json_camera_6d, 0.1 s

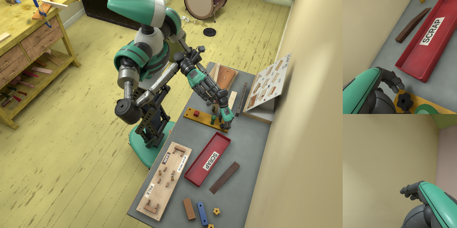R 182 -88 1014, 67 72 18, -1 25 -97, 96, tips 15 -12 123, 21 106 124, 4 106 125, -13 107 122, -28 104 102. L 342 70 1592, -1 59 81, -43 -73 53, 44, tips 15 -17 124, 24 -77 125, 6 -76 125, -10 -40 66, -21 -39 59. Base. Camera 1375, 0 -59 -81
{"right": {"position": [0.182, -0.088, 1.014], "rotation": [0.739, -0.650, -0.177, -0.008, 0.255, -0.967], "gripper": 0.096, "thumb": [0.015, -0.012, 0.123], "index": [0.021, 0.106, 0.124], "middle": [0.004, 0.106, 0.125], "ring": [-0.013, 0.107, 0.122], "little": [-0.028, 0.104, 0.102]}, "left": {"position": [0.342, 0.070, 1.592], "rotation": [-0.905, 0.340, -0.256, -0.425, -0.732, 0.533], "gripper": 0.044, "thumb": [0.015, -0.017, 0.124], "index": [0.024, -0.077, 0.125], "middle": [0.006, -0.076, 0.125], "ring": [-0.010, -0.040, 0.066], "little": [-0.021, -0.039, 0.059]}, "base": [0.000, 0.000, 0.000]}

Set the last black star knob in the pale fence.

{"right": {"position": [0.182, -0.088, 1.014], "rotation": [0.739, -0.649, -0.177, -0.008, 0.255, -0.967], "gripper": 0.096, "thumb": [0.015, -0.012, 0.123], "index": [0.021, 0.106, 0.124], "middle": [0.004, 0.106, 0.125], "ring": [-0.013, 0.107, 0.122], "little": [-0.028, 0.104, 0.102]}, "left": {"position": [0.342, 0.074, 1.600], "rotation": [-0.905, 0.341, -0.255, -0.426, -0.731, 0.534], "gripper": 0.044, "thumb": [0.015, -0.017, 0.124], "index": [0.024, -0.077, 0.125], "middle": [0.006, -0.077, 0.125], "ring": [-0.010, -0.040, 0.066], "little": [-0.021, -0.039, 0.059]}, "base": [0.000, 0.000, 0.000]}
